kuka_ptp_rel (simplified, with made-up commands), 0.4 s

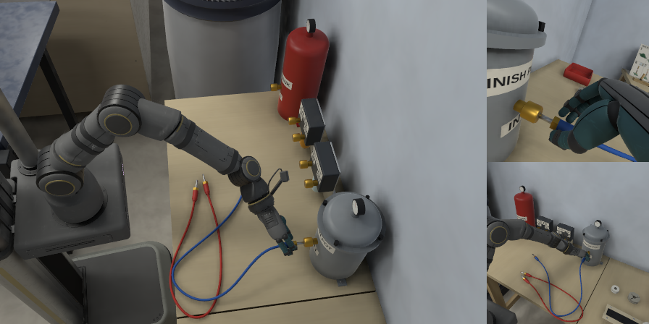R joints 3 37 -15 94 108 -36 -32, 574 -257 122, 48 -23 -85, -11 -97 20, 21, tips 13 23 104, 18 55 105, 3 57 105. Torso joints 575. Base. Camera 325 -666 1130, 16 55 -82, 97 -24 3

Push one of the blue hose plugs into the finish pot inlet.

PTP_REL {A1 -5.43, A2 -2.50, A3 -7.23, A4 11.56, A5 -24.75, A6 4.63, A7 30.84}
GRIP(18.9)
SET_thumb({thumb_x 0.0, thumb_y 1.1, thumb_z 0.2})
SET_index({index_x 0.0, index_y -1.0, index_z 0.0})
SET_middle({middle_x 0.0, middle_y -0.9, middle_z -0.2})
